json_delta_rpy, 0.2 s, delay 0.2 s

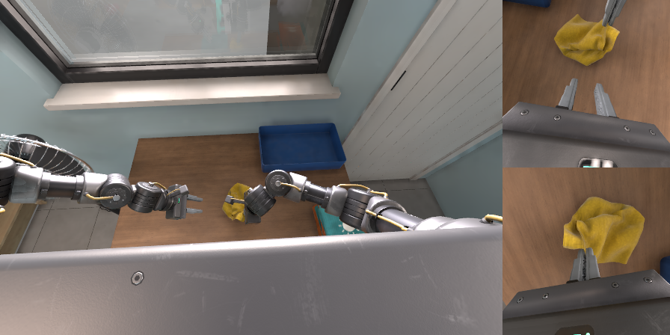R 345 1 74, 13 21 -97, 99 0 14, 3. L 366 182 115, 11 -57 -81, -99 0 -13, 32. Base. Camera 115 -4 855, 48 -3 -88, -6 -100 0

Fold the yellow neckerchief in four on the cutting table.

{"right": {"position": {"x": 2.0, "y": -0.7, "z": 3.0}, "grip": 0.00}, "left": {"position": {"x": 1.0, "y": 0.4, "z": 0.8}, "rotation": {"roll": -0.5, "pitch": -0.5, "yaw": 0.0}}}
